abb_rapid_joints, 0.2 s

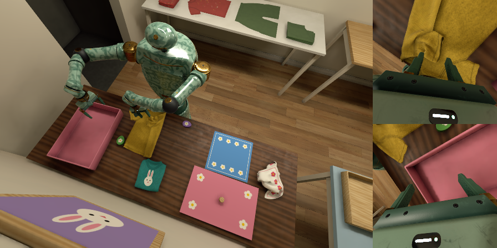R joints 97 67 -80 102 134 -110 -8, 486 -340 192, 3 18 -98, 98 -18 0, 110. L joints 100 -13 -106 85 130 -111 152, 370 -72 75, 1 31 -95, 31 -91 -29, 53. Torso joints 280. Base. Camera 811 345 1124, -42 -10 -90, -32 95 5
T_ROB_R: MoveAbsJ [97.4,67.0,-79.9,102.3,133.8,-110.0,-8.4], vmax, fine, tool0;
T_ROB_R: g_MoveTo 109.5;
T_ROB_L: MoveAbsJ [100.5,-13.4,-106.3,85.2,130.5,-111.5,152.1], vmax, fine, tool0;
T_ROB_L: g_MoveTo 53.2;
Set_torso [280.1];
Set_base [0.0,0.0,0.0];

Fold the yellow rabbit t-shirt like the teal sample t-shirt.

T_ROB_R: MoveAbsJ [98.1,65.8,-80.4,103.3,133.2,-110.5,-6.0], vmax, fine, tool0;
T_ROB_L: MoveAbsJ [99.9,-9.0,-102.6,91.4,128.2,-112.6,147.5], vmax, fine, tool0;
T_ROB_L: g_MoveTo 59.2;
Set_torso [278.4];
Set_base [0.0,-0.1,0.0];
